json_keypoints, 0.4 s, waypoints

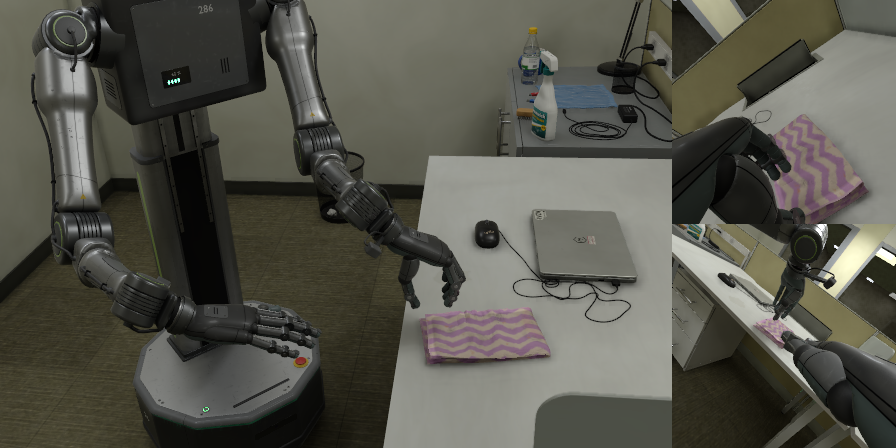R 720 -216 831, 11 24 -96, 40 88 27, 32, tips 66 123 89, 31 166 121, 5 179 124, -20 166 123, -44 137 112. L 795 142 843, 4 6 -100, -57 -82 -7, 45, tips 18 -24 148, 25 -87 149, 4 -87 149, -15 -88 145, -33 -91 130. Camera 1621 -596 1639, -74 47 -49, 57 82 -6
{"right": {"points": [707.3, -245.3, 946.9, 709.8, -238.6, 824.4, 730.6, -193.5, 838.1], "thumb": [65.9, 123.4, 88.9], "index": [31.0, 166.1, 120.7], "middle": [5.3, 179.3, 124.5], "ring": [-20.1, 165.8, 122.5], "little": [-43.6, 137.1, 111.8]}, "left": {"points": [789.5, 135.5, 963.2, 776.2, 115.4, 841.2, 813.3, 168.8, 845.8], "thumb": [18.1, -23.9, 148.0], "index": [25.1, -86.9, 149.0], "middle": [4.4, -86.8, 149.1], "ring": [-14.5, -87.9, 145.0], "little": [-32.9, -90.6, 130.3]}}

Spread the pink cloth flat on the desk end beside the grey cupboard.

{"right": {"points": [707.8, -246.6, 946.6, 710.5, -240.3, 824.1, 731.3, -195.3, 837.7], "thumb": [66.2, 123.4, 88.8], "index": [31.0, 166.7, 120.3], "middle": [5.3, 179.2, 124.6], "ring": [-19.8, 165.9, 122.4], "little": [-43.6, 137.8, 111.1]}, "left": {"points": [798.3, 122.7, 955.8, 784.7, 103.1, 833.7, 821.4, 157.1, 838.6], "thumb": [18.1, -23.4, 147.8], "middle": [4.4, -86.9, 149.1], "ring": [-14.6, -87.8, 145.0], "little": [-32.8, -90.4, 130.3]}}
